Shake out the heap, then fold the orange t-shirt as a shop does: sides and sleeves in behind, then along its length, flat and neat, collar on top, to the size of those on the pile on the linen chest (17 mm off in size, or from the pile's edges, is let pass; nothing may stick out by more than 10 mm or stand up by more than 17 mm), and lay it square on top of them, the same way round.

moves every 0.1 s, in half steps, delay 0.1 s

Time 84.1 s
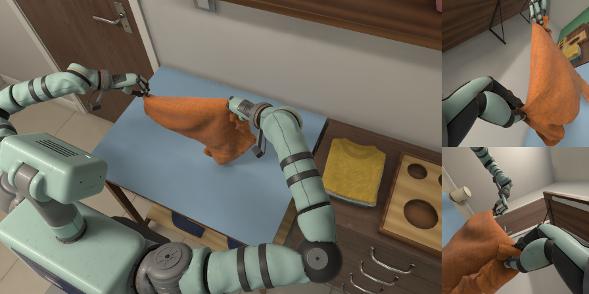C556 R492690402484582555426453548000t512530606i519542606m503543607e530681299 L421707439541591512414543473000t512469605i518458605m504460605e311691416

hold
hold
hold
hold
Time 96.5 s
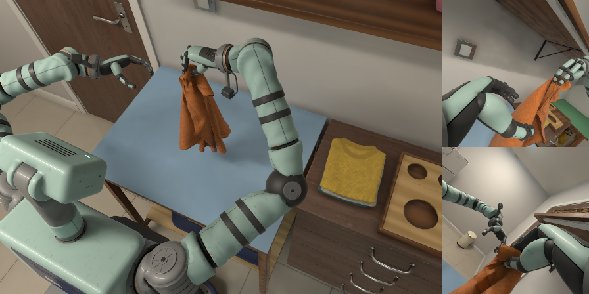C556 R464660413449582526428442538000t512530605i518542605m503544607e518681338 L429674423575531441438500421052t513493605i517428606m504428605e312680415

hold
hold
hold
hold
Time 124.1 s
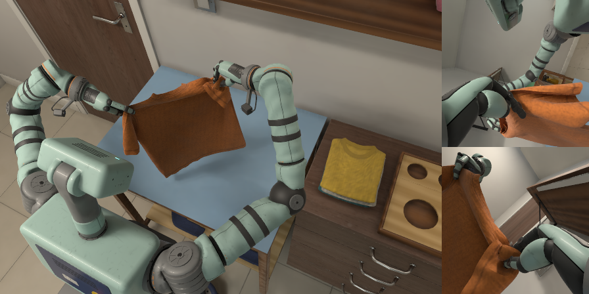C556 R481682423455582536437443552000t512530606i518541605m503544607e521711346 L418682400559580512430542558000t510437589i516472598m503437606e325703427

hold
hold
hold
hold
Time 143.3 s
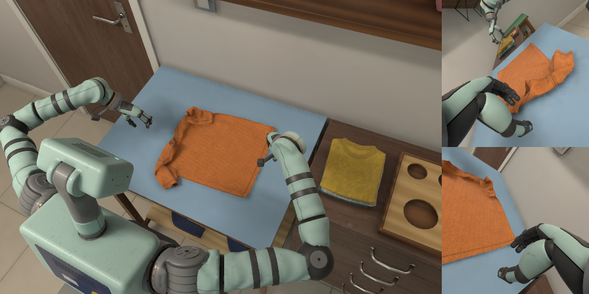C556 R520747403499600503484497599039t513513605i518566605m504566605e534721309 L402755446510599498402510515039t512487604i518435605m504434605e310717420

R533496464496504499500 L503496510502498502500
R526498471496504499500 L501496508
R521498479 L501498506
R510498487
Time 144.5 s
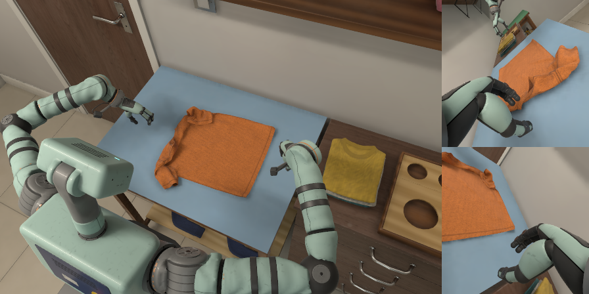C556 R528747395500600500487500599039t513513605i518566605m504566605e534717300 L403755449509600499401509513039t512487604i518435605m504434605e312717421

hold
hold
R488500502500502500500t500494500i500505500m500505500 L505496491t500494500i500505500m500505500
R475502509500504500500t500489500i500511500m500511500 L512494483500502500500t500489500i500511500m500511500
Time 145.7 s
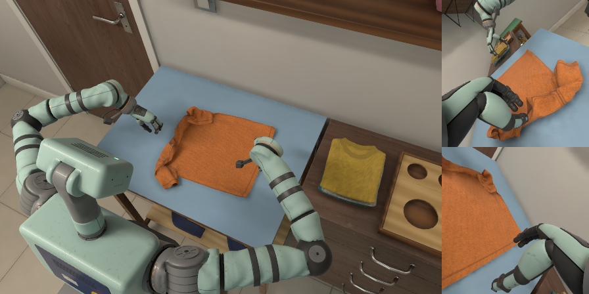C556 R505755405500600500502500600070t513498605i518580605m504580605e533723314 L417754436508600498403508524011t513472604i518449605m504449605e321719426

R447522519500510500500 L535500468500506500500t500501500i500501500m499500500
R447526519500510500500 L535504468500504498500t500495498i500503499m500502499
R449528517500510500500 L534512470500504498500t500496499i500503499m500501500
R451530516500510500500 L534522470t500504502i500497501m500499501
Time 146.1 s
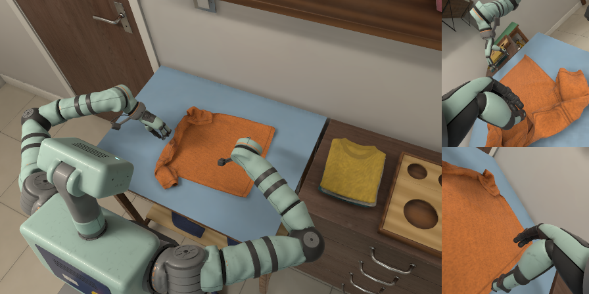C556 R495760409500600500508500600070t513498605i518580605m504580605e531727321 L424755430508600498404508527001t513466602i517454603m503451604e326720428

R451534516502512500500 L534532470500502500500t500499500i500501500m500500501
R451536516502512500500 L534538470t499507503i500495502m500498502
R456536514500510500500 L532540472500502500500
R462532513500508500500 L528538473
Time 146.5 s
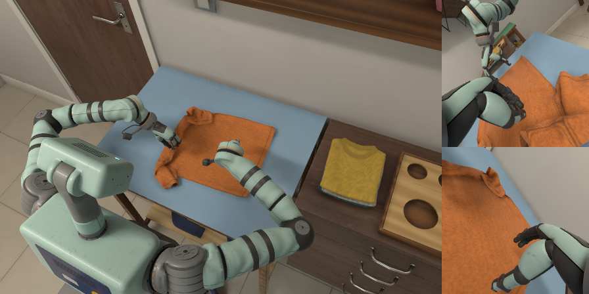C556 R483770413500600500518500598070t513498605i518580605m504580605e526735332 L432764423507600497405508529007t513470604i517451605m503450605e335727430

R471526508500506500500 L521530481500502498500m500499500
R479520505500506500500 L516522486
R488510502 L507510491
hold
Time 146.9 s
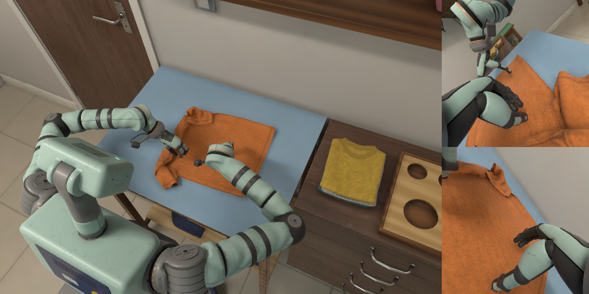C556 R478775415500600499522501597070t513498605i518580605m504580605e523739336 L436770420508600497405509530010t512472605i517450605m503449605e338731430

hold
hold
R500498498 L500498498
R500504498
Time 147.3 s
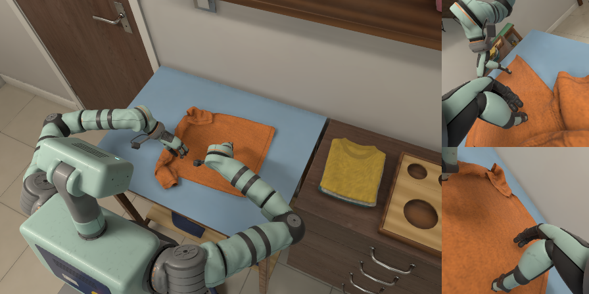C556 R478775415500600499522501598070t513498605i518580605m504580605e523739336 L436770420508600497405509530010t512472605i517450605m503449605e338731430

R500508498
R498508498
R498508498
R498508498
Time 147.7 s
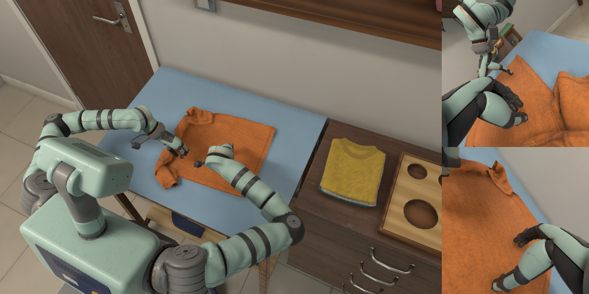C556 R479777415500600499522501598070t513498605i518580605m504580605e522740336 L436770420508600497405509530010t512472605i517450605m503449605e338731430

R498508498
R500508498
R500506498
R498504498
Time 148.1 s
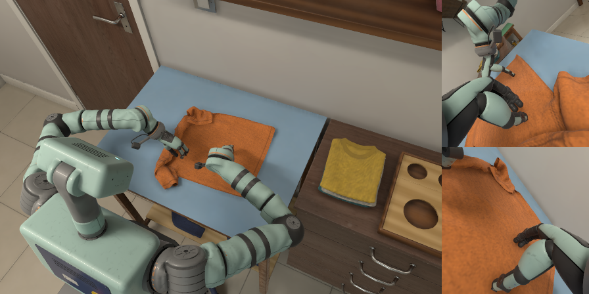C556 R479780415500600499522501598070t513498605i518580605m504580605e522741335 L436770420508600497405509530010t512472605i517450605m503449605e338731430

R498506498
hold
R500498498500500500500
hold
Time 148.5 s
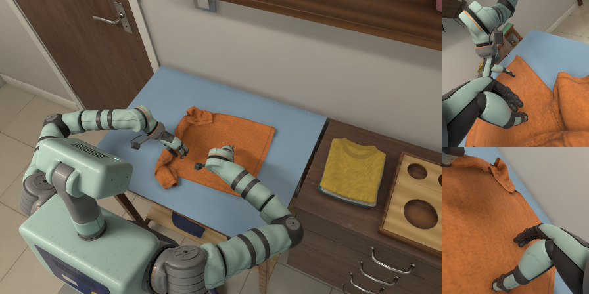C556 R479780415500600500522500598070t513497605i518581605m503581605e522742335 L436770420508600497405509530010t512472605i517450605m503449605e338732430

hold
R498498498t500501500m500501501
hold
hold
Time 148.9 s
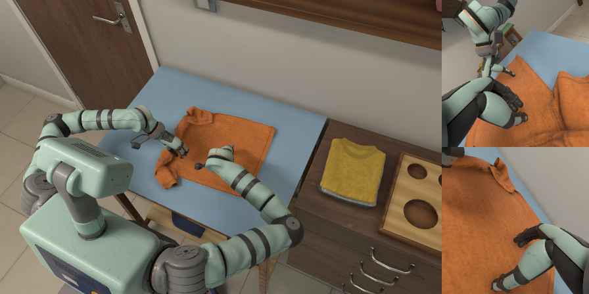C556 R479780415500600500522500598070t513498605i518581605m503581605e522742335 L436770420508600497405509530010t512472605i517450605m503449605e338731430

L500504500500500502500
L500512500501500504500
L500518500501500504500
R498500498 L500520500501500504500
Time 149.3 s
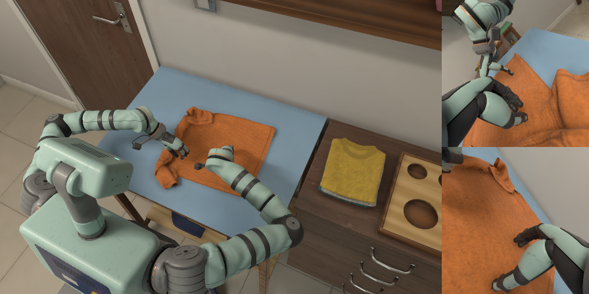C556 R479780415500600500522500598070t513498605i518581605m503581606e522742335 L436772420506600498405507530010t512472605i517450605m503449605e339732430

R498502498 L498520502503500506500
Rm500501500 L496518501503500506500
L492516503503500506500
L485514508
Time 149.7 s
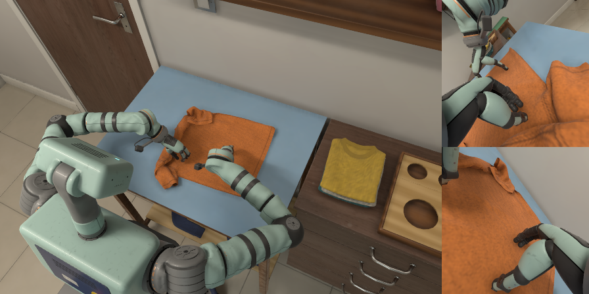C556 R479780415500600500522499598070t513498605i518581605m503581605e522742335 L435777421502600499405502530010t512472605i517450605m503449605e340733430

L476508513502500502500
L470502514
L468500514
L468498514
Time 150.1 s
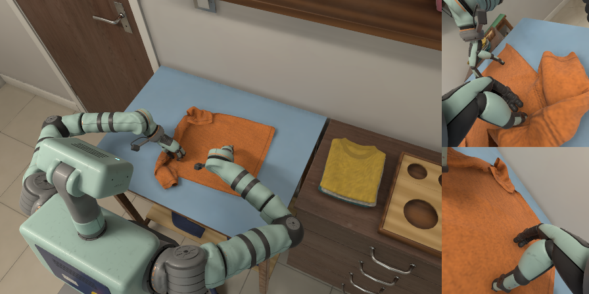C556 R478780415500600500522500598070t513498605i518581605m503581605e522742335 L430779424500600500405500530010t512472605i517450605m503449605e336733429

L468498514
L466498514
L466496512
L464498511
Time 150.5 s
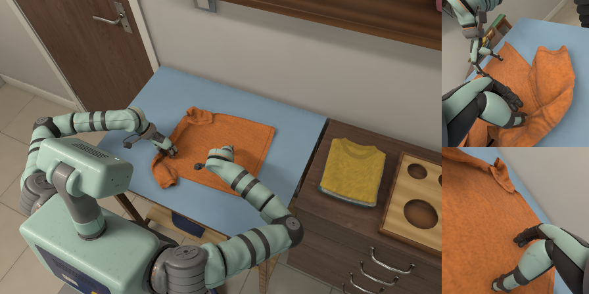C556 R478780415500600500522500598070t513498605i518581605m503581605e522742335 L423779427500600500405500530010t512472605i517450605m503449605e330732428

L464498511
L466498514
L466498514
L466496514
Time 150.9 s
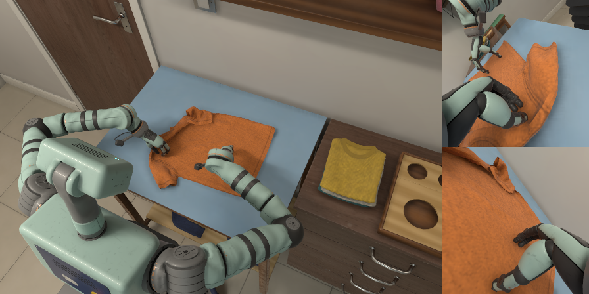C556 R478780415500600500522500598070t513498605i518581605m503581605e522742335 L414779431500600500405500530010t512472605i517450605m503449605e321729425

L468498512
Rm501500500 L470498512
L470498512
L472498512
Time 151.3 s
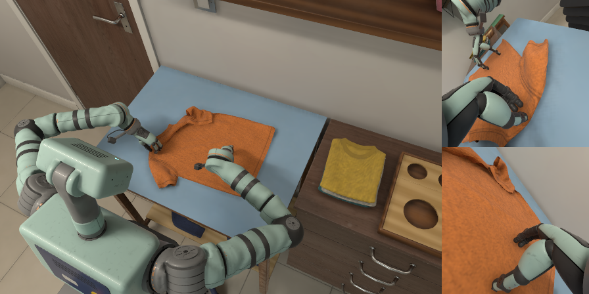C556 R478780415500600500522500598070t513498605i518581605m503581605e522742335 L408779433500600500405500530010t512472605i517450605m503449605e317728423

L474498513
L476496511
L478494511
L480492511
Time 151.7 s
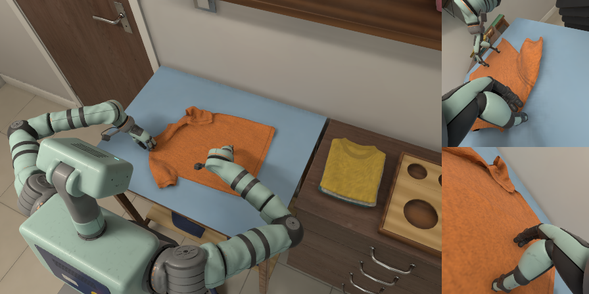C556 R478780415500600500522500597070t513498604i518581605m504581605e522742335 L402779437500600500405500530010t512472605i517450605m503449605e312726420

L484484512
L487478510
L489476507
L491476507
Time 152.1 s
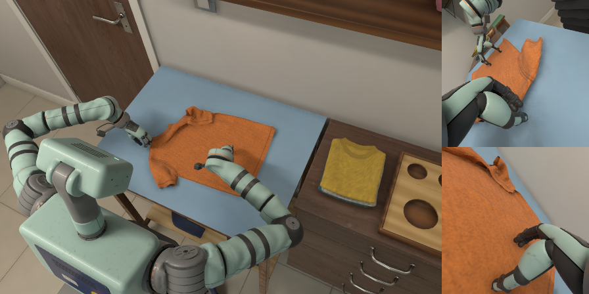C556 R478780415500600500522500597070t513498604i518581605m504581605e522742335 L399776439500600500405500530010t512472605i517450605m503449605e311724420

Rm499500500 L493480505
L496484503
hold
hold
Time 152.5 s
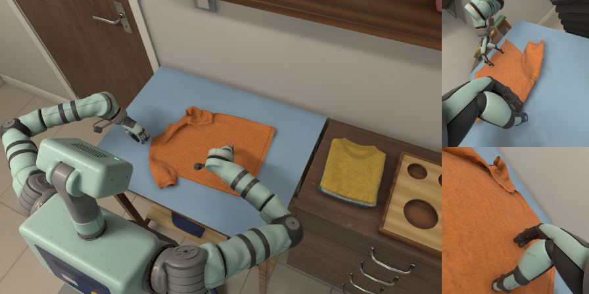C556 R478780415500600500522500598070t512498604i518581605m503581605e522742335 L397772441500600500405500530010t512472605i517450605m503449605e310722419

Rm500500501
hold
Ri501501500
hold
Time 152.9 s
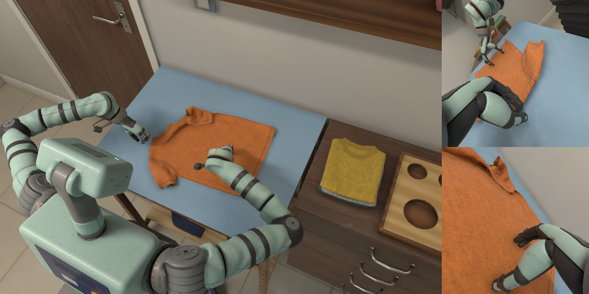C556 R478780415500600500522500598070t512498604i518581605m503581605e522742335 L397772441500600500405500530010t512472605i517450605m503449605e310721419

L502498498
Ri500499500
Rm501500500
Rt501501500
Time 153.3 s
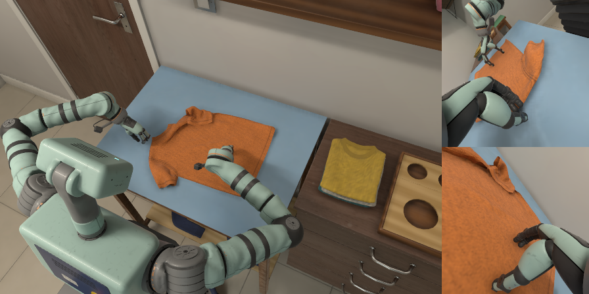C556 R478780415500600500522500598070t512498604i518581605m503581605e522742335 L397772441500600500405500530010t512472605i517450605m503449605e310722419

hold
hold
R500496498498496502500t500506500i500494500m500494500 L504490501500494500500
R500490498498494502500t500511500i500489500m500489500 L507484505500488498500
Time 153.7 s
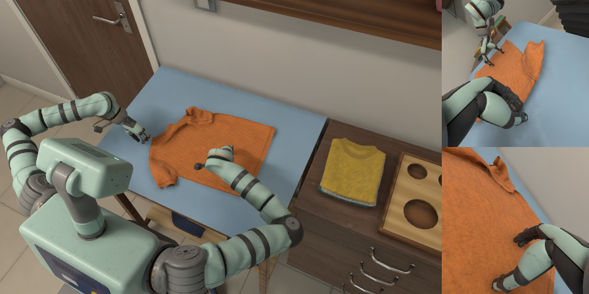C556 R478780415500600500522500598070t513498604i518580605m504581605e522742335 L398772441500600500404500529010t512472605i517450605m503449605e310722419

R498484500500490500500t500512500i500488500m500488500 L511478508501484496500
R496478501502488500500i499495500m500498500 L515474508499478496500
R494476503500486500500t501523497i499486499m500493499 L519472511499474496500
R491476505500486500500t500501500i500499500m500498500 L521474511501472496500
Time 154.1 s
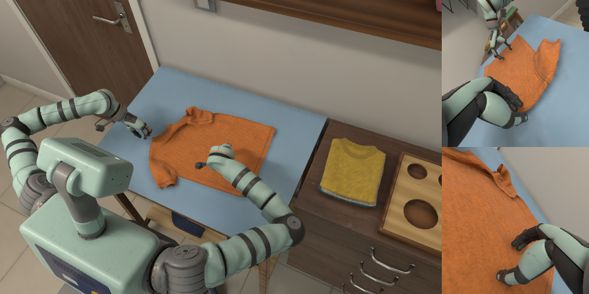C556 R478776416500600500512500599042t513514604i517567605m504571605e523739336 L401767443503600500401503513010t512472605i517450605m503449605e310719420

R491480507500486500500t500506499i500494499m500495499 L523478509501472496500
R491484509500484500500t499491501i500505500m500500501 L525482509499472494500
R487488510500482502500 L527486510499470494500
R485494510500480502500 L529492510501470496500
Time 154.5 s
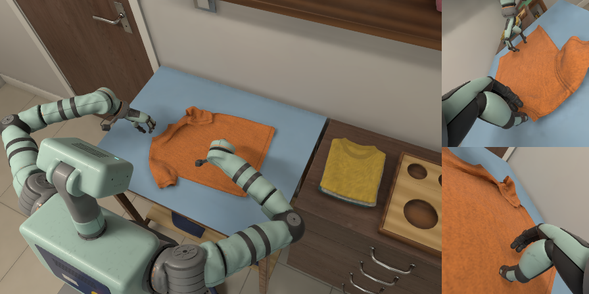C556 R475773418500600499500501600040t513514604i517566605m504568605e522738338 L407764446507600500401506490010t512472605i517450605m503449605e312718421

R480496515500478500500 L531496508503470496500
R475496521500476500500 L531498506503472496500
R468498526500474500500 L533498506503472496500
R464500531500474500500 L536500505503470496500
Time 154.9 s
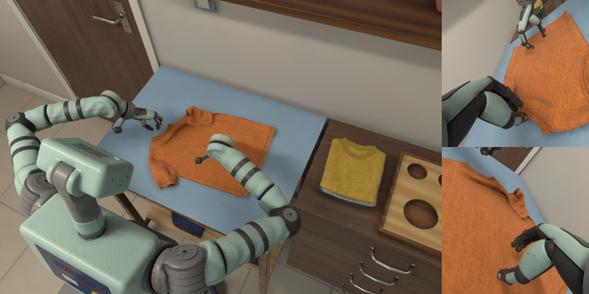C556 R471773422500600499484501599044t512511605i517568605m504568606e520738341 L413764448508600502405509471010t512472605i517450605m503449605e315719423

R459498537502474500500 L540502503503470496500
R454498540502474500500 L540502501503470496500
R452500540500476500500 L540502501503472494500
R457500537500478500500 L536502501503476496500
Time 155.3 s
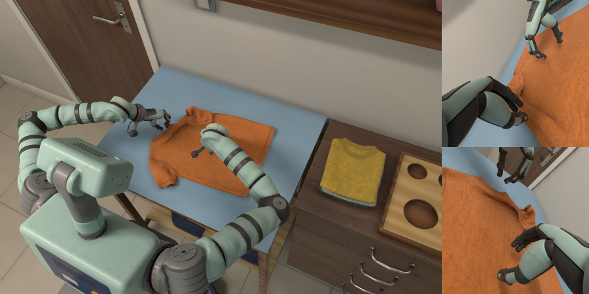C556 R460773432500600499463501593044t512511605i517568605m504568606e512739352 L423765450511599507415512449010t512472605i517450605m503449605e324724427

R464500529502482500500 L528504500500482498500
R473500521502488500500 L523502497500486498500
R485498510 L513500496
L504498497502498498500
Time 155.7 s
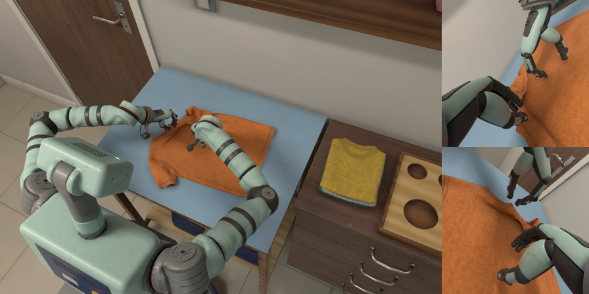C556 R454774438500600499454501589044t512511605i517568605m504568606e507739357 L428766450511599508421513440010t512472605i517450605m503449605e330726429

hold
hold
hold
hold
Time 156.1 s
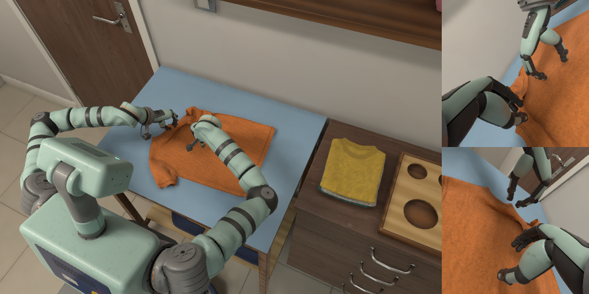C556 R454774438500600499454501589044t512511605i517568605m504568606e506739357 L428766450511599509421514440010t512472605i517450605m503449605e330727429

R502498498
hold
hold
B501499500
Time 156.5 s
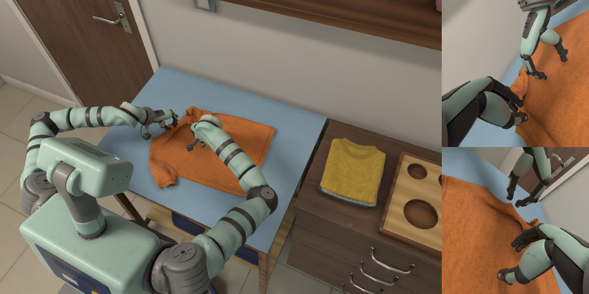C556 R454774438500600499454501589044t512511605i517568605m504568606e506739357 L428766450511599509421514440010t512472605i517450605m503449605e330727429

B507493500
L500496498 B516482500
R508500499 B523474500
B524473499
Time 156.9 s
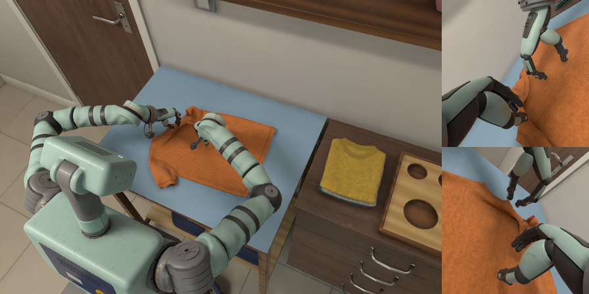C556 R462774440501600499454501589044t512511605i517568605m504568606e515739359 L436766452512599509421515440010t512472605i517450605m503449605e339727431

B518480499
hold
hold
hold
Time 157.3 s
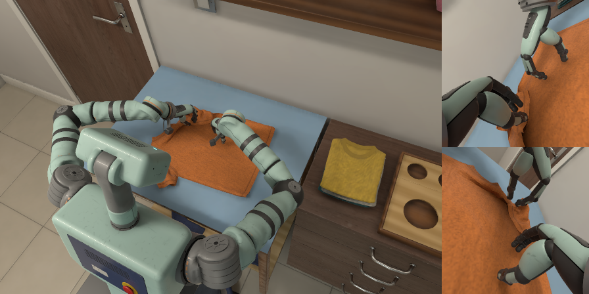C556 R470774442500600499454501589044t512511605i517568605m504568606e522739361 L444766454511599509421514440010t512472605i517450605m503449605e345726433

hold
hold
hold
hold
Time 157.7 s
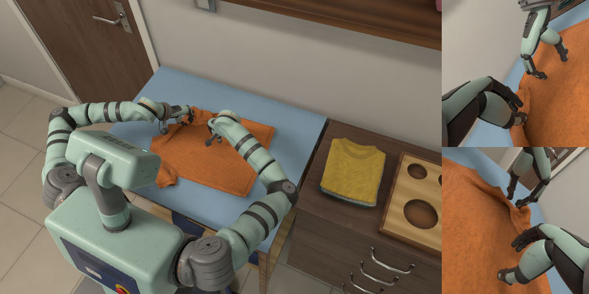C556 R470774442500600499454501589044t512511605i517568605m504568606e522739361 L443766454511599509421514440010t512472605i517450605m503449605e345727433

hold
hold
hold
R502500498 L498502498504498497500t500503500i500497500m500497500
